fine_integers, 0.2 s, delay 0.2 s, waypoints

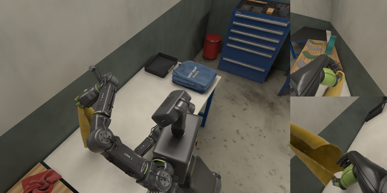R 471 47 182, 96 28 -9, 28 -96 0, 41, tips 15 19 124, 21 75 125, 4 75 125, -13 76 122, -28 78 109. L 550 37 548, 76 -12 -64, -15 -99 0, 0, tips 16 -43 122, 21 -57 125, 4 -55 124, -13 -53 121, -28 -55 109. Base. Camera -85 532 1294, 31 -61 -73, -92 -39 -6
47078,4705,18219,-21656,-3025,-19785,4149,1506,1875,12402,2142,7544,12523,381,7504,12505,-1277,7600,12180,-2806,7844,10941,54959,3690,54812,27768,-2104,13036,0,1560,-4269,12218,2129,-5743,12513,361,-5530,12396,-1258,-5296,12144,-2763,-5474,10942,0,0,0

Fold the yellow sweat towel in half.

49875,5926,18054,-21638,-3110,-19813,4163,1487,1795,12404,2145,7531,12524,378,7643,12586,-1279,7585,12178,-2794,7914,10942,54950,3623,54836,27782,-2246,13006,0,1675,-5236,11834,2065,-4964,12225,379,-5347,12320,-1260,-5381,12146,-2751,-5564,10943,36,52,2
